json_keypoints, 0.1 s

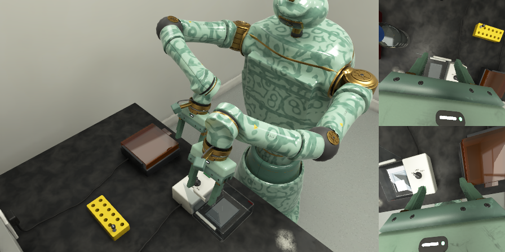R 535 -61 159, 34 0 -94, 0 -100 0, 84. L 681 140 230, 33 0 -94, 1 -100 0, 65. Camera 1048 471 922, -51 -52 -68, -72 69 0
{"right": {"points": [494.3, -61.5, 271.8, 534.8, -9.1, 159.1, 534.9, -112.7, 158.6]}, "left": {"points": [641.2, 139.9, 343.6, 681.7, 97.6, 230.5, 680.6, 182.7, 230.3]}}

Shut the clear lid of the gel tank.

{"right": {"points": [494.1, -61.4, 272.1, 534.7, -9.0, 159.4, 534.7, -112.6, 159.0]}, "left": {"points": [643.3, 139.7, 336.1, 684.0, 97.3, 223.2, 683.0, 182.4, 223.0]}}
